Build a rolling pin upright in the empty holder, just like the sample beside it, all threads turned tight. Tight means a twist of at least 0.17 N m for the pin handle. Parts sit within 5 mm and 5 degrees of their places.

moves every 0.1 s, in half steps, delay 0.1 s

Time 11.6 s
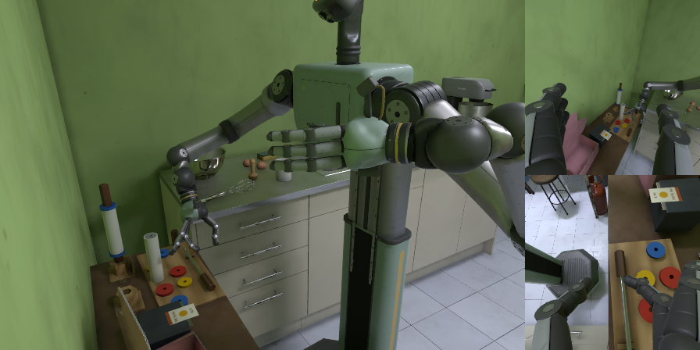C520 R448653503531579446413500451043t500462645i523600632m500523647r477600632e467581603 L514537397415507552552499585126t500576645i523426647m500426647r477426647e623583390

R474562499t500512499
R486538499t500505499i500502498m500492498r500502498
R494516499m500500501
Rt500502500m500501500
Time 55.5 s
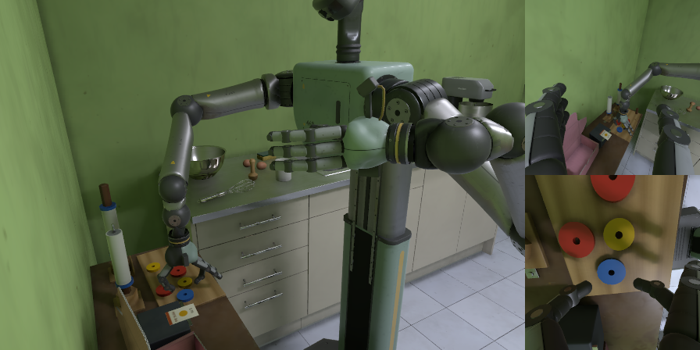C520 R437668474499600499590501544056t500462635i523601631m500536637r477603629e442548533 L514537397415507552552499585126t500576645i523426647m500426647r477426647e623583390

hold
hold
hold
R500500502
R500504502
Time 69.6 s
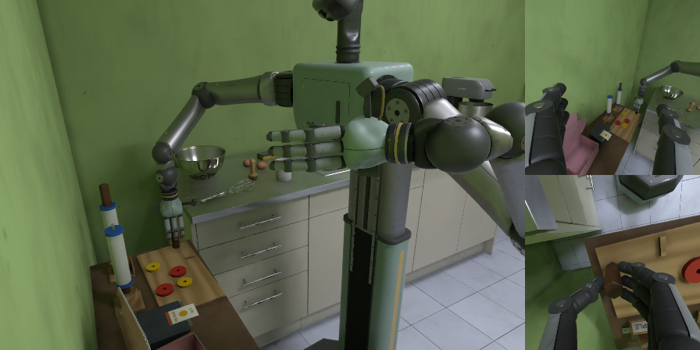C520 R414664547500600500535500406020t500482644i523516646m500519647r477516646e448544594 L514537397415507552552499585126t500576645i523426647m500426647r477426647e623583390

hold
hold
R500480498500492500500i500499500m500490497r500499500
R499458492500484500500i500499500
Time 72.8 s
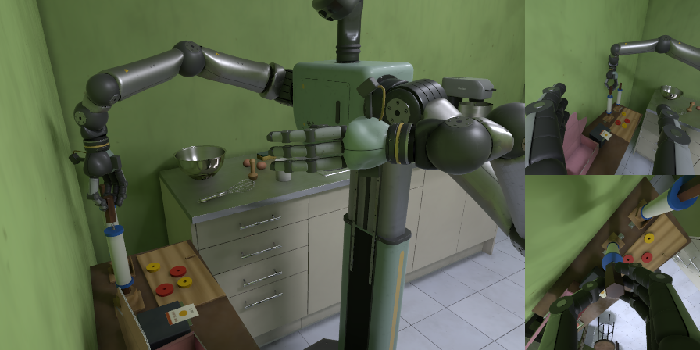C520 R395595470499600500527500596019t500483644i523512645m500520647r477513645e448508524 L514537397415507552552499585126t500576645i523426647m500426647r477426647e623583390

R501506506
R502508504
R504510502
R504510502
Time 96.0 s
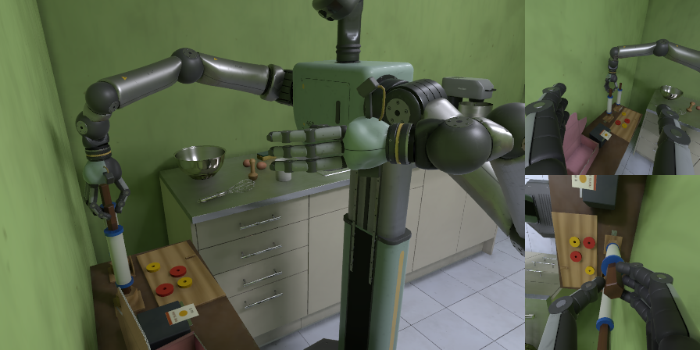C520 R395601470500600501428500431024t500480645i523514645m500522648r477514645e447512523 L514537397415507552552499585126t500576645i523426647m500426647r477426647e623583390

R504500504500388500500t500495500i500508501m500503499r500507501e503500494
R502500504500386500500m500500499r500506501e500506496
R502498504500388500500
R502498504500388500500e501506494
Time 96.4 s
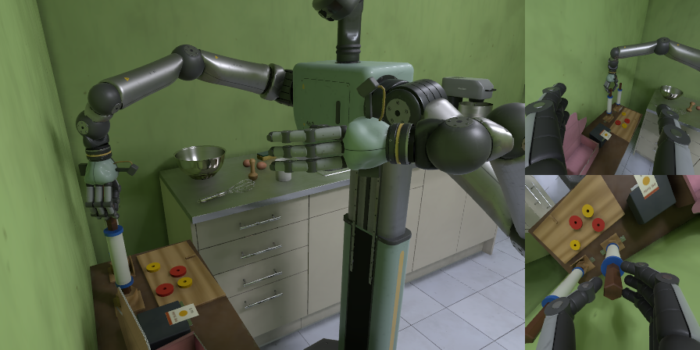C520 R395601470500600501505501400032t500476645i523521646m500525647r477521646e448511523 L514537397415507552552499585126t500576645i523426647m500426647r477426647e623583390

R502498502500388500500m500499500
R502500504500388500500i500501500r500501500e500508496
R502498504500388500500e500508498
R502500504500390500500e500506496
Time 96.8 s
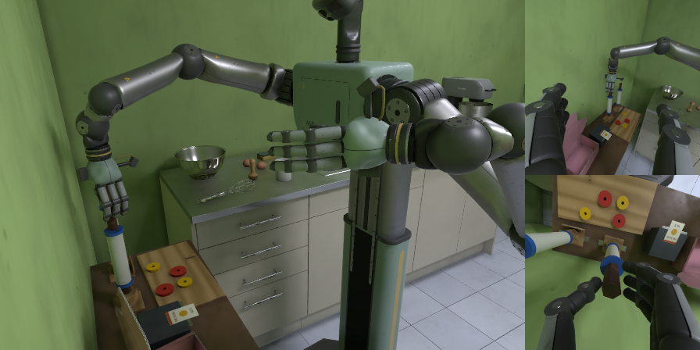C520 R395601470500600500578500438031t500475645i523523646m500524646r477523646e448510523 L514537397415507552552499585126t500576645i523426647m500426647r477426647e623583390

R502498504500388500500e503502494
R502498504500386500500e503502494
R502498502500386500500e503504494
R502498502500386500500e501508494
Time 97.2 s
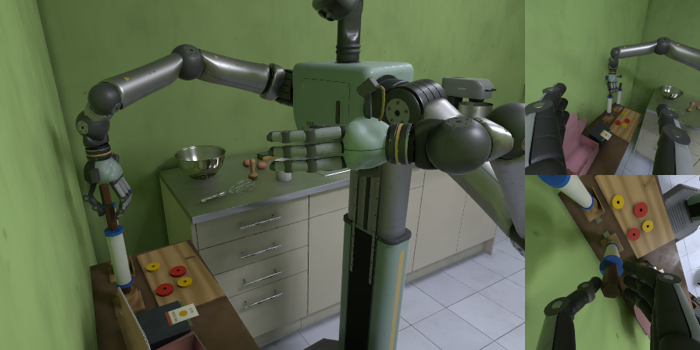C520 R395601470500600500599500516031t500475645i523523646m500524646r477523646e448510524 L514537397415507552552499585126t500576645i523426647m500426647r477426647e623583390

R502500504500386500500e500506496
R502500504500390500500e502502496
R502500504500396500500e502504496
R502498502498432500500
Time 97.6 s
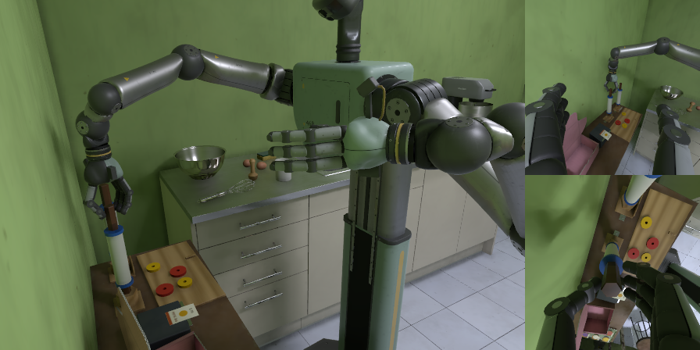C520 R395601470500600500554500584031t500475645i523523646m500524646r477523646e448510524 L514537397415507552552499585126t500576645i523426647m500426647r477426647e623583390

hold
R502498504500496500500
hold
hold
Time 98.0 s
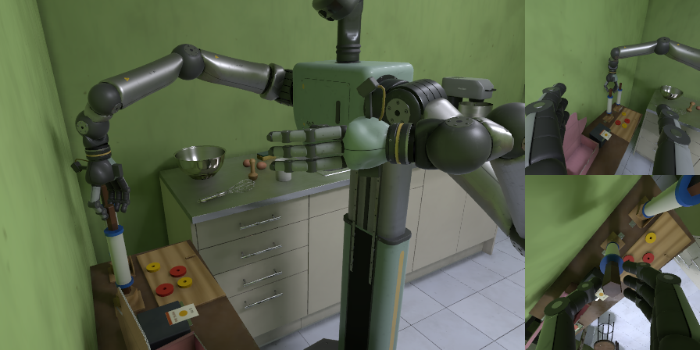C520 R395601470500600500527500596031t500475645i523523646m500524646r477523646e448510524 L514537397415507552552499585126t500576645i523426647m500426647r477426647e623583390

R502498504500498502500t500502500i500499500m500499500r500499500
R502498504500496502500t500505500i500496500m500495500r500495500
hold
R502500504500506500500t500505500i500496500m500495500r500495500
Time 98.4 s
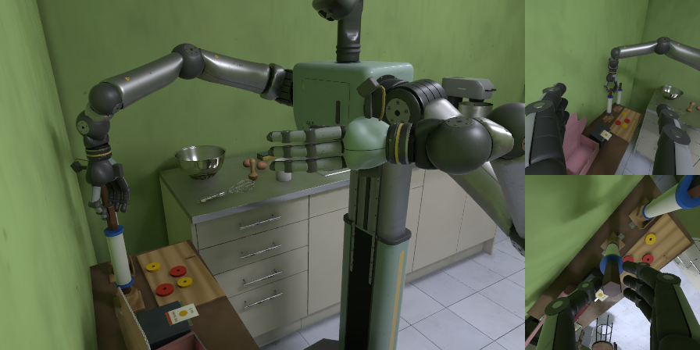C520 R395601470500600500525500597028t500476645i523522646m500523646r477522646e448510524 L514537397415507552552499585126t500576645i523426647m500426647r477426647e623583390

R502500502500534500500t500504500i500496500m500495500r500496500
R502498502498566500500t500504499i500499500m500498500r500498500
R502498504498590500500t500514494i500494498m500493497r500494498
R501500506500604498500t500522489i500490496m500488495r500490496
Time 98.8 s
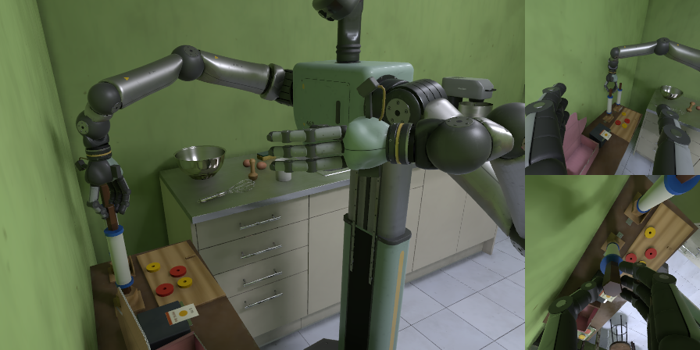C520 R395601470500600500548500588021t500480645i523518646m500519647r477517646e447511524 L514537397415507552552499585126t500576645i523426647m500426647r477426647e623583390

R501498506500606498500t500519491i500492497m500489496r500492497
R504498504500606500500t500516493i500495498m500486495r500495498e499514492
R504498504500610500500t500512495i500499500m500484495e503502494
R504496504500610500500t500511496e505498492
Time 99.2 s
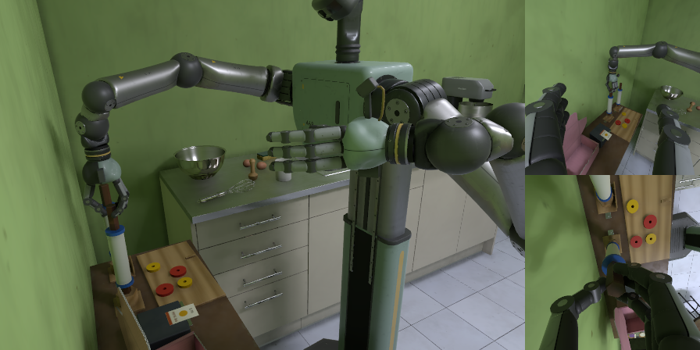C520 R395601470500600500596500528019t500485643i523510643m500522647r477509643e446516524 L514537397415507552552499585126t500576645i523426647m500426647r477426647e623583390

R504496504500608500500t500510497r500501501e503502492
R502498502500610500500t500510497i500501501m500485496e503504492
R502498504500610500500t500509497e503504492
R502498504500608500500t500508497i500501501m500488497r500501501e503504494
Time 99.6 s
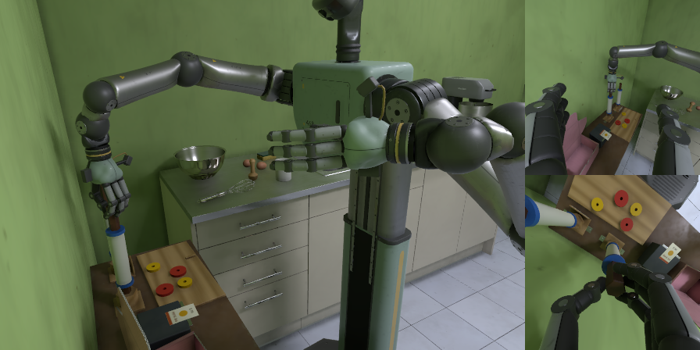C520 R395601470500600500586500449019t500485644i523510644m500522647r477509644e446515524 L514537397415507552552499585126t500576645i523426647m500426647r477426647e623583390

R502498504500610500500t500505498i500502501m500489497r500502501e503504494
R502498504500610500500t500504499i500503501m500490498r500503501e503504492
R502498504500608500500t500502499m500491498r500503501e503504492
R504498504498608500500i500503501r500503501e499508494
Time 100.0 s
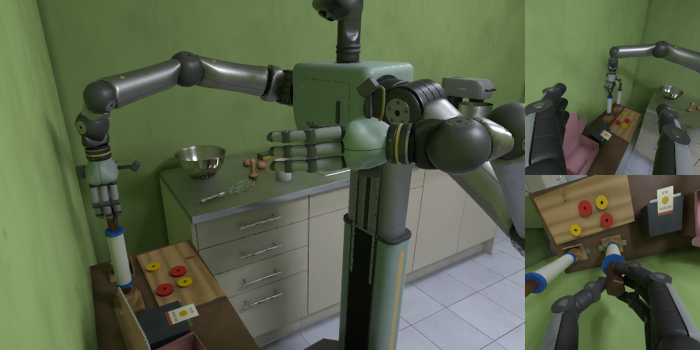C520 R395601470500600501521501402020t500484644i523512645m500522647r477511645e446515523 L514537397415507552552499585126t500576645i523426647m500426647r477426647e623583390

R504498504498608500500t500502499m500492498e499508494
R502500504500610500500e503502492
R502500502500610500500m500491497e505500488
R504498502500608500500t500504499e503504492
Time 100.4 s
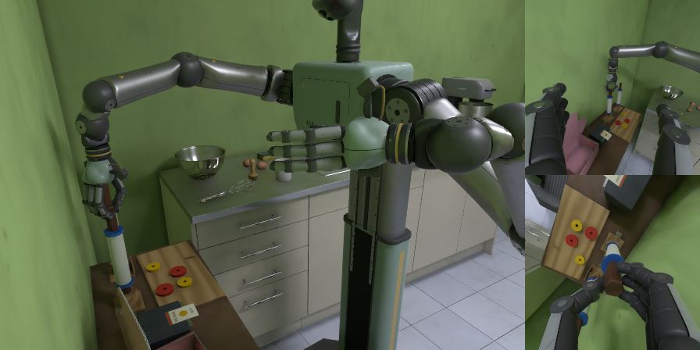C520 R395601470500600500444500417020t500482645i523514646m500520647r477513646e446515524 L514537397415507552552499585126t500576645i523426647m500426647r477426647e623583391

R504498504498610500500t500505499
R502498504498602500500i500499500m500491497e499510494
R499498506500564500500t500506498r500499500
R502498504500522500500t500505498
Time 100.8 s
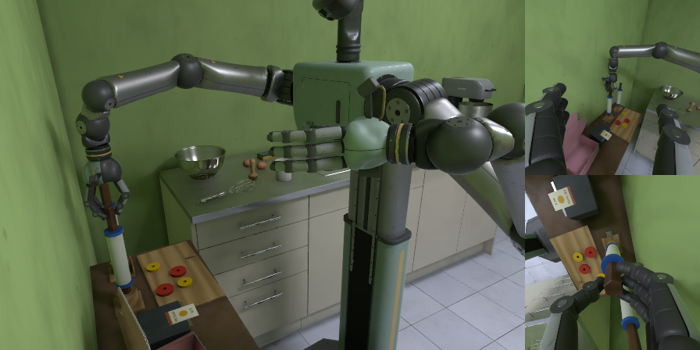C520 R395601470500600500402500483020t500482645i523515646m500520647r477513646e446516524 L514537397415507552552499585126t500576645i523426647m500426647r477426647e623583390

Rm500493498r500499500
Rt500504499i500501500r500501500
R502498504500498500500t500503499m500495498r500501500
R502498504500484500500t500501500i500501500m500498500
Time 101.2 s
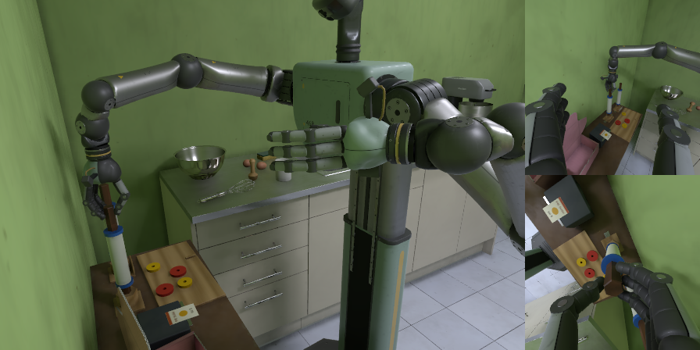C520 R395601470500600500400500492020t500482645i523514646m500520647r477513646e446517524 L514537397415507552552499585126t500576645i523426647m500426647r477426647e623583391

R504498504500464500500t500499500m500501500
R504498502500432500500e509482495
R502500504500404500500t500499500i500501500r500501500
R504498504500390500500t500499500m500501500r500502500
